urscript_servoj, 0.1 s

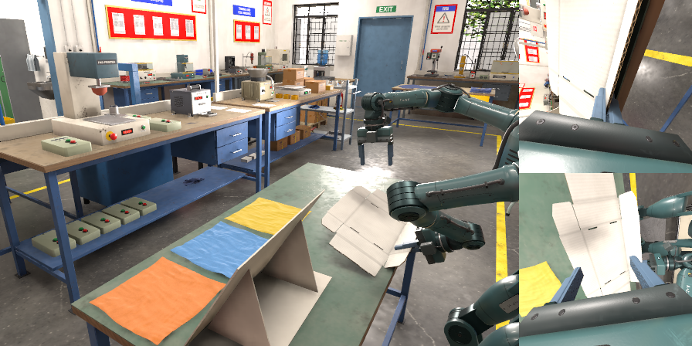R joints 105 19 -101 72 -67 94 -37, 505 -84 244, -17 0 -99, -99 1 17, 85. L joints 72 11 -135 121 0 -105 44, 364 64 16, 87 0 -50, -50 0 -87, 2. Torso joints 403. Base. Camera 214 1141 621, 50 -80 -33, -84 -54 1
servoj([1.8345, 0.3260, -1.7694, 1.2630, -1.1649, 1.6423, -0.6543]) # right
rq_move(58) # right
servoj([1.2515, 0.1947, -2.3609, 2.1140, 0.0045, -1.8345, 0.7706]) # left
rq_move(250) # left
set_torso([0.403])
set_base([0.000, 0.000, 0.0000])

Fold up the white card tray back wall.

servoj([1.7770, 0.2855, -1.7885, 1.1682, -1.2073, 1.6038, -0.7144]) # right
rq_move(79) # right
servoj([1.2516, 0.1944, -2.3621, 2.1139, 0.0026, -1.8356, 0.7709]) # left
rq_move(254) # left
